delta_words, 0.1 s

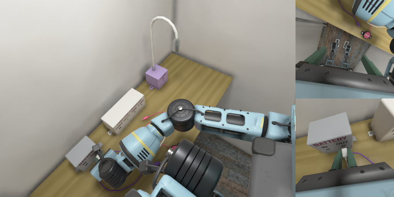R -277 703 188, -55 70 44, 63 0 78, 17. L 49 479 53, 0 100 0, 44 0 90, 110. Base. Camera 1582, -7 81 58, 100 8 0

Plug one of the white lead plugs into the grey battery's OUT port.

R left 4 down 2 away 4 close 17 B500500500
